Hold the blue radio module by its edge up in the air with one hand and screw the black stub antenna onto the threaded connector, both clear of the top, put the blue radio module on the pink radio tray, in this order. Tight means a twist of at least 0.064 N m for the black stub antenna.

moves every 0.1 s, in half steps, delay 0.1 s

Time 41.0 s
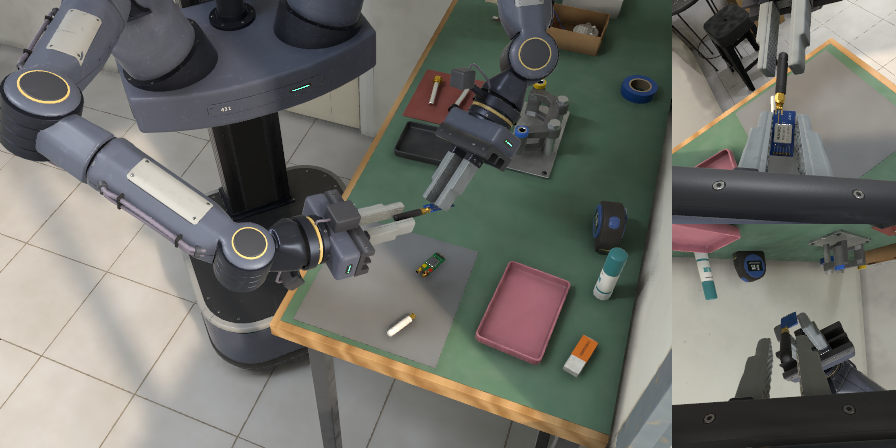C550 R515677403587522544455499589020e401636414 L525679410444558441451534580019e552591502

hold
R499498502498500499500
hold
hold
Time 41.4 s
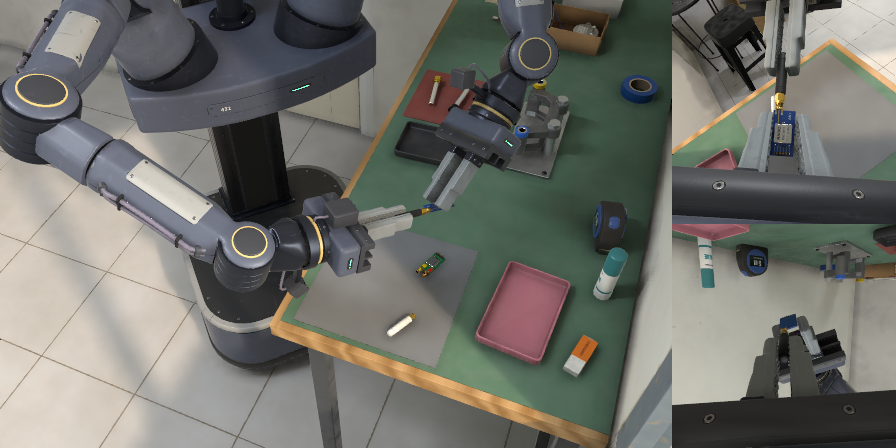C550 R515677404587522544453508588009e400638414 L525679410444558441451534580019e552591502

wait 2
R500498500540510521500
R500498500580520542500
R499498502597526550500
R499498502594526549500
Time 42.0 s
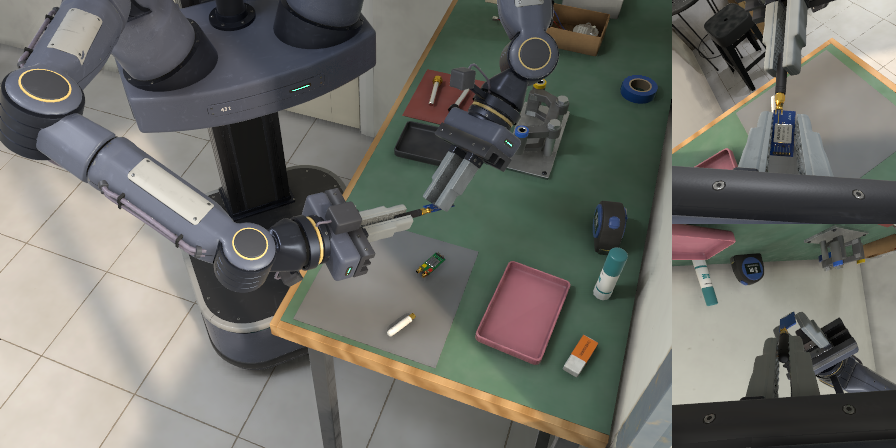C550 R515677403587522545461475588009e402635414 L525679410444558441451534580019e552591502

R498498500597524550500
R500498500597524550500
R500498500599526552500
R500498502599526550500
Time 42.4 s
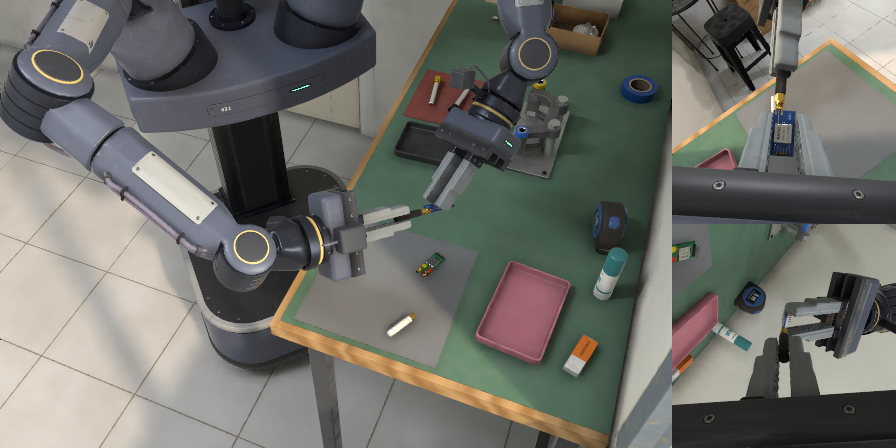C550 R515677404586522545496414551009e406629415 L525680410444558441451534580019e552591502

R500498500599526552500
R498498500597526550500
R500498500597526550500
R500500500597526550500
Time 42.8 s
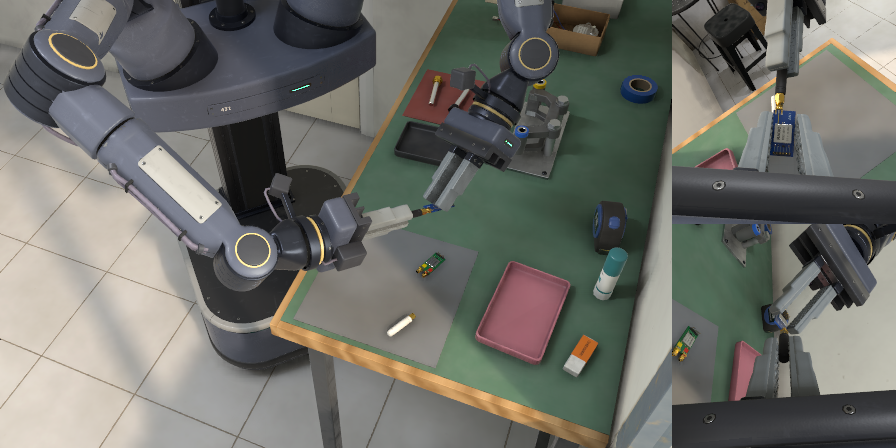C550 R515677404586522545534408479009e410624417 L525679410444558441451534580019e552591502

R500498500597526550500
R498500500594524549500
R498500500571518538500
R500500500547512525500
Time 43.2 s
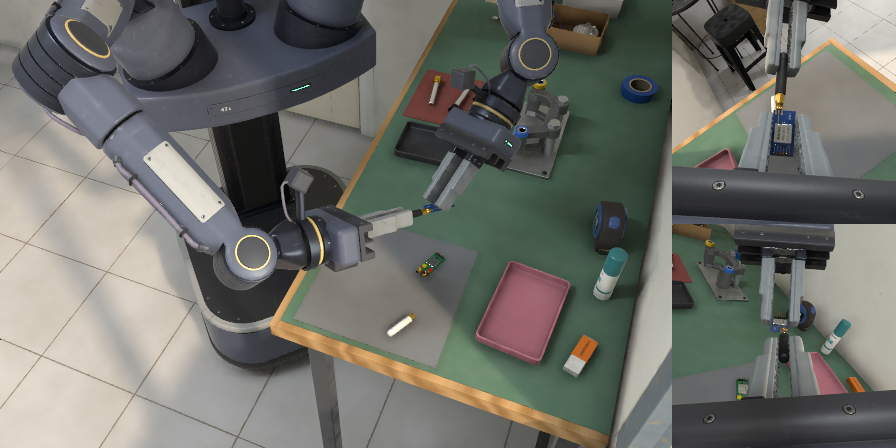C550 R515677404587521545550461423009e414621418 L525680410444558441451534580019e552591502

R499498502533510519500
R499498502531510517500
R498498500531508517500
R500500500536508520500
